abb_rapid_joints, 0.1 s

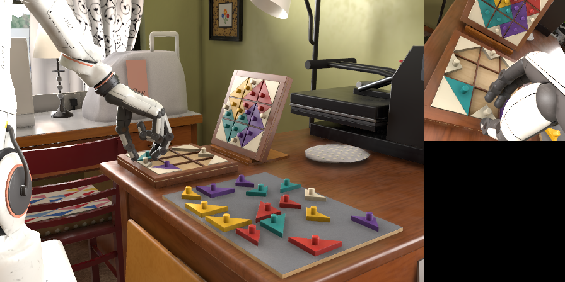R joints -61 10 112 -64 61 82, 434 414 58, 3 2 -100, 99 -16 3, 29, tips 22 41 176, 34 92 178, 9 92 178, -14 59 90, -31 56 82. Torso joints 370. Camera 89 -664 371, 44 87 -24, 89 -45 0
MoveAbsJ [-60.5,10.1,112.2,-63.6,60.7,81.9], vmax, fine, tool0;
g_MoveTo 29.2;
Set_thumb [21.5,41.4,176.4];
Set_index [33.6,91.6,178.2];
Set_middle [8.9,92.0,177.9];
Set_ring [-13.9,58.6,89.8];
Set_little [-30.9,56.0,81.7];
Set_torso [369.9];

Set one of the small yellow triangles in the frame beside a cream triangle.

MoveAbsJ [-60.3,8.5,111.5,-62.9,62.5,79.1], vmax, fine, tool0;
g_MoveTo 30.1;
Set_thumb [21.6,40.9,176.4];
Set_index [34.1,91.6,177.6];
Set_middle [8.8,92.9,177.8];
Set_ring [-13.9,58.6,92.8];
Set_little [-30.6,56.0,83.8];
